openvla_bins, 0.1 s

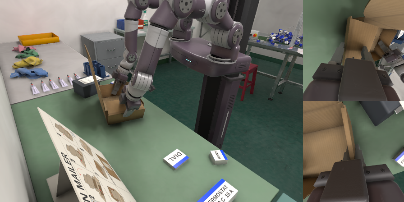R -215 -54 1085, -45 84 29, -38 -48 79, 13. L -118 32 843, -38 47 80, -31 -88 37, 53. Base. Camera 545, 2 -86 -51

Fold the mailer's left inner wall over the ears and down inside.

128 128 128 128 128 128 22 126 127 132 117 135 121 139 128 128 128
